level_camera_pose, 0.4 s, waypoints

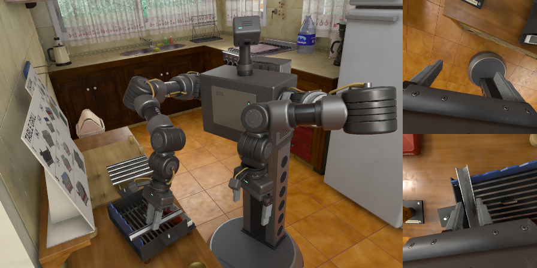R -211 660 687, -28 93 -23, -63 0 77, 28. L 97 581 639, -7 100 -1, -56 -3 83, 110. Base. Camera 785, -4 45 89, 100 8 0
R447665422472593477437500577028 L524645410493600499444497583110 B500500500

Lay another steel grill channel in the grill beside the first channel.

R444657429473594478438501579028
